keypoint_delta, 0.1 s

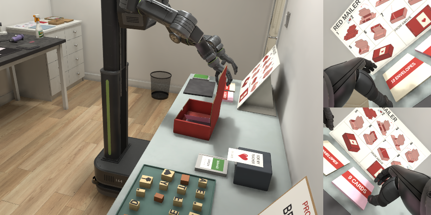R 356 537 1436, 8 100 -1, 98 -8 -18, 35, tips 12 15 104, 17 63 105, 4 63 105, -11 63 102, -23 65 91. L 431 553 1670, 5 100 -1, -97 5 24, 81, tips 13 10 103, 18 -89 104, 3 -89 105, -10 -90 102, -24 -88 86. Base. Camera 1430, 2 44 90, 100 -5 0

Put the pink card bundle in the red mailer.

R534529527486497506494502498t500500500i500501501m500500500r500500500l500500500 L507504490497499500498501503t500500500i500501500m500500500r500500500l500500500 B500500500
